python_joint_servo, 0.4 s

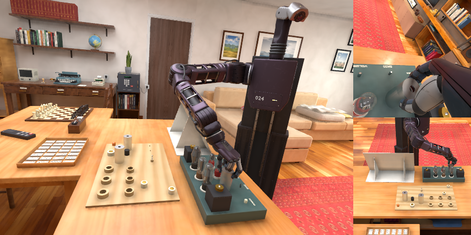R joints 87 41 -115 98 113 -33 -45, 467 -70 908, -2 2 -100, 10 100 1, 32, tips 13 17 104, 20 61 106, 5 61 105, -9 36 47, -18 35 42. Torso joints 720. Base. Camera 1074 27 1259, -85 -44 -28, -48 88 8
arm.servo_j([1.516, 0.714, -2.002, 1.711, 1.966, -0.578, -0.790])
arm.gripper.move(0.032)
arm.move_thumb(0.013, 0.017, 0.104)
arm.move_index(0.020, 0.061, 0.106)
arm.move_middle(0.005, 0.061, 0.105)
arm.move_ring(-0.009, 0.036, 0.047)
arm.move_little(-0.018, 0.035, 0.042)
torso.move(0.720)
base.move(0.000, 0.000, 0.000)

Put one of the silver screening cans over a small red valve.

arm.servo_j([1.516, 0.714, -2.002, 1.710, 1.965, -0.578, -0.790])
arm.gripper.move(0.055)
arm.move_thumb(0.013, 0.005, 0.104)
arm.move_index(0.020, 0.074, 0.105)
arm.move_middle(0.005, 0.074, 0.105)
arm.move_ring(-0.009, 0.035, 0.050)
arm.move_little(-0.018, 0.034, 0.044)
